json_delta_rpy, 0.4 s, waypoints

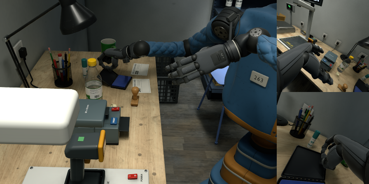R 340 -690 46, 22 -38 -90, 20 -89 42, 0, tips 17 40 107, 25 54 109, 6 44 66, -13 41 59. L 431 -188 282, 6 -82 -58, -100 -7 1, 94, tips 17 9 123, 29 -101 125, 6 -102 125, -17 -101 121. Camera 1076 268 673, -60 -60 -53, -72 70 2

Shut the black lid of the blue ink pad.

{"right": {"position": {"x": -9.3, "y": 16.8, "z": 19.2}, "rotation": {"roll": -14.0, "pitch": -8.1, "yaw": 1.0}, "thumb": {"thumb_x": 1.0, "thumb_y": 4.0, "thumb_z": -2.0}, "index": {"index_x": 0.1, "index_y": -2.5, "index_z": -1.3}, "middle": {"middle_x": 0.0, "middle_y": 1.0, "middle_z": -1.1}, "ring": {"ring_x": 0.0, "ring_y": 0.8, "ring_z": -0.8}}, "left": {"position": {"x": 0.0, "y": 0.0, "z": -0.2}, "thumb": {"thumb_x": -0.1, "thumb_y": 0.1, "thumb_z": 0.0}, "index": {"index_x": 0.4, "index_y": 0.0, "index_z": 0.0}, "middle": {"middle_x": 0.0, "middle_y": 0.2, "middle_z": 0.0}, "ring": {"ring_x": -0.4, "ring_y": -0.2, "ring_z": 0.0}}}
